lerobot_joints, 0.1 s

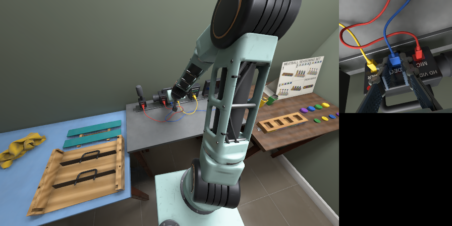R joints 17 25 20 128 34 -8 -41, 564 12 78, 57 4 -82, -7 100 1, 20. Torso joints 388. Camera -3 122 640, 63 -11 -77, -17 -99 0
{"j1.pos": 17.4, "j2.pos": 24.9, "j3.pos": 19.6, "j4.pos": 128.0, "j5.pos": 34.0, "j6.pos": -8.2, "j7.pos": -40.8, "grip.pos": 15, "t1.pos": 388.1}

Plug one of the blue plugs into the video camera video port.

{"j1.pos": 17.4, "j2.pos": 24.6, "j3.pos": 19.6, "j4.pos": 128.2, "j5.pos": 34.0, "j6.pos": -8.1, "j7.pos": -40.8, "grip.pos": 26, "t1.pos": 388.2}
